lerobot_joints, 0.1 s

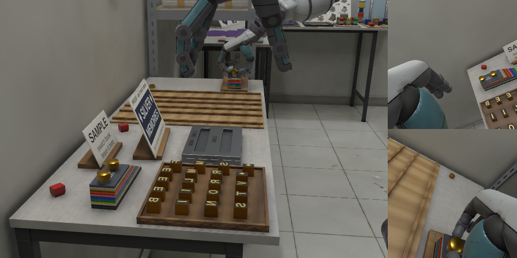R joints 104 85 -95 119 47 -53 63, 633 -477 64, 0 0 -100, 98 -22 0, 12, tips 23 35 133, 26 79 136, 9 55 80. L joints 61 95 -24 127 72 -70 50, 579 468 292, 0 0 -100, -98 -20 0, 119, tips 22 14 152, 30 -130 154, 6 -130 154. Torso joints 441. Base. Camera 545 1114 415, 14 -93 -34, -99 -15 0
{"right_j1.pos": 104.5, "right_j2.pos": 85.1, "right_j3.pos": -95.0, "right_j4.pos": 118.6, "right_j5.pos": 46.7, "right_j6.pos": -53.4, "right_j7.pos": 62.7, "right_grip.pos": 10, "right_thumb_x.pos": 23.2, "right_thumb_y.pos": 35.0, "right_thumb_z.pos": 132.8, "right_index_x.pos": 26.0, "right_index_y.pos": 79.1, "right_index_z.pos": 135.7, "right_middle_x.pos": 9.0, "right_middle_y.pos": 54.8, "right_middle_z.pos": 79.8, "left_j1.pos": 60.7, "left_j2.pos": 95.2, "left_j3.pos": -23.7, "left_j4.pos": 126.9, "left_j5.pos": 72.4, "left_j6.pos": -70.3, "left_j7.pos": 49.9, "left_grip.pos": 100, "left_thumb_x.pos": 21.6, "left_thumb_y.pos": 13.5, "left_thumb_z.pos": 151.9, "left_index_x.pos": 29.9, "left_index_y.pos": -129.7, "left_index_z.pos": 153.6, "left_middle_x.pos": 5.8, "left_middle_y.pos": -130.2, "left_middle_z.pos": 154.5, "t1.pos": 441.4, "forward.pos": 0.0, "left.pos": 0.0, "turn_left.pos": 0.0}

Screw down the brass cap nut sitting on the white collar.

{"right_j1.pos": 104.0, "right_j2.pos": 86.8, "right_j3.pos": -94.4, "right_j4.pos": 115.3, "right_j5.pos": 59.1, "right_j6.pos": -41.8, "right_j7.pos": 37.9, "right_grip.pos": 13, "right_thumb_x.pos": 24.2, "right_thumb_y.pos": 34.0, "right_thumb_z.pos": 132.8, "right_index_x.pos": 26.0, "right_index_y.pos": 82.1, "right_index_z.pos": 134.7, "right_middle_x.pos": 9.0, "right_middle_y.pos": 53.8, "right_middle_z.pos": 84.8, "left_j1.pos": 60.7, "left_j2.pos": 95.2, "left_j3.pos": -23.7, "left_j4.pos": 127.0, "left_j5.pos": 72.3, "left_j6.pos": -70.4, "left_j7.pos": 49.9, "left_grip.pos": 100, "left_thumb_x.pos": 21.6, "left_thumb_y.pos": 13.5, "left_thumb_z.pos": 151.9, "left_index_x.pos": 29.9, "left_index_y.pos": -129.7, "left_index_z.pos": 153.6, "left_middle_x.pos": 5.8, "left_middle_y.pos": -130.2, "left_middle_z.pos": 154.5, "t1.pos": 441.4, "forward.pos": 0.2, "left.pos": -0.1, "turn_left.pos": 0.0}
